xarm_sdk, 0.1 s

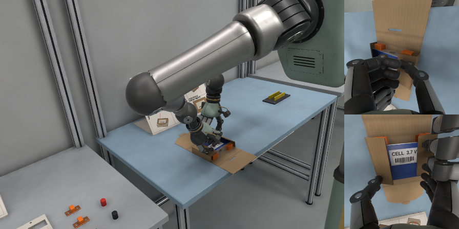R 430 108 61, -1 16 -99, -1 99 16, 88, tips 0 -54 146, 23 52 147, 0 52 147, -23 52 147. L 365 175 46, 0 -50 -87, -1 87 -50, 0, tips 0 0 145, 23 -11 108, 0 -12 109, -23 -11 108. Base. Camera -286 848 649, 72 -55 -42, -64 -77 -9
right.set_servo_cartesian([430.0, 107.8, 61.1, 170.5, -0.3, -179.4])
right.set_gripper_position(594)
right.move_thumb(0.0, -53.6, 145.6)
right.move_index(23.0, 52.2, 147.3)
right.move_middle(0.0, 52.3, 147.4)
right.move_ring(-23.0, 51.9, 147.3)
left.set_servo_cartesian([364.9, 174.6, 46.3, -150.1, 0.0, -179.5])
left.set_gripper_position(0)
left.move_thumb(0.0, 0.1, 144.8)
left.move_index(23.0, -10.8, 108.0)
left.move_middle(0.0, -11.5, 108.6)
left.move_ring(-23.0, -11.2, 108.0)
base.move(0.0, 0.0, 0.0)

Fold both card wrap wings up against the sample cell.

right.set_servo_cartesian([430.0, 118.2, 55.2, 176.0, -0.1, -179.4])
right.set_gripper_position(696)
right.move_thumb(0.0, -66.2, 142.1)
right.move_index(23.0, 55.1, 146.9)
right.move_middle(0.0, 55.0, 147.1)
right.move_ring(-23.0, 54.8, 146.9)
left.set_servo_cartesian([365.1, 174.7, 46.0, -150.0, 0.0, -179.5])
left.move_thumb(0.0, 1.2, 145.3)
left.move_index(23.0, -10.9, 107.9)
left.move_middle(0.0, -12.2, 108.4)
left.move_ring(-23.0, -11.2, 107.8)
base.move(0.0, -0.2, 0.0)
